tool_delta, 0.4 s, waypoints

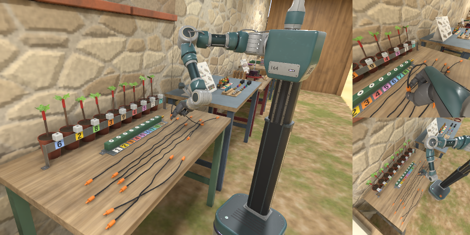R 3 406 1042, -62 78 4, 6 -1 100, 1, tips 14 37 125, 16 60 126, 6 45 63, -10 43 56, -22 42 51. Base. Camera 558, 2 37 93, 100 -6 0

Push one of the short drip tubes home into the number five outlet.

R500503499500500500499t501508498i501491497r500500500l500500500 B528508503
